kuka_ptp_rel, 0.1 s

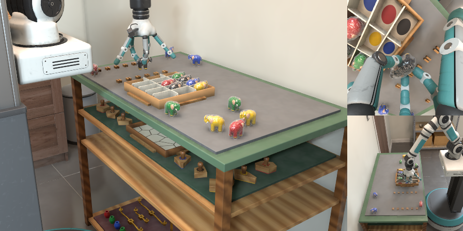R joints -22 26 118 0 35 -51, 486 176 108, 1 0 -100, 29 96 0, 31, tips 0 -23 147, 104 -34 137, 14 19 147, -14 19 147, -108 -35 134. Torso joints 679. Base. Camera -309 -1164 522, 53 76 -38, 82 -57 0

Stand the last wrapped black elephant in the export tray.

PTP_REL {A1 0.88, A2 -1.21, A3 3.10, A4 0.00, A5 -1.62, A6 -7.12}
GRIP(15.7)
